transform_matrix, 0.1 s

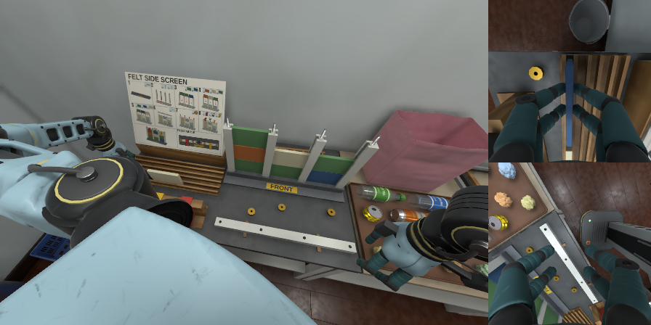R 346 -124 238, 0 -1 -100, -100 0 0, 42, tips 18 -29 131, 19 29 131, -19 29 131, -19 -29 131. L 112 697 78, 0 0 -100, 87 50 0, 5, tips 19 10 130, 19 -11 130, -19 -11 130, -19 10 130. Base. Head 41 52. Camera 108 51 662, 46 40 -79, 65 -76 0
right matrix: 0.004 -1.000 0.001 0.346 -1.000 -0.004 -0.005 -0.124 0.005 -0.001 -1.000 0.238; gripper: 0.042; thumb: 0.018 -0.029 0.131; index: 0.019 0.029 0.131; middle: -0.019 0.029 0.131; ring: -0.019 -0.029 0.131
left matrix: -0.499 0.867 -0.002 0.112 0.867 0.499 0.000 0.697 0.001 -0.001 -1.000 0.078; gripper: 0.005; thumb: 0.019 0.010 0.130; index: 0.019 -0.011 0.130; middle: -0.019 -0.011 0.130; ring: -0.019 0.010 0.130
base: 0.000 0.000 0.000
head: 0.707 0.913

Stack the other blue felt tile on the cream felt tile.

right matrix: 0.004 -1.000 0.001 0.346 -1.000 -0.004 -0.004 -0.124 0.005 -0.001 -1.000 0.238; ring: -0.019 -0.030 0.131
left matrix: -0.499 0.867 -0.001 0.112 0.867 0.499 0.000 0.697 0.001 -0.001 -1.000 0.108; gripper: 0.000; thumb: 0.019 0.004 0.127; index: 0.019 0.000 0.125; middle: -0.019 0.000 0.125; ring: -0.019 0.000 0.125
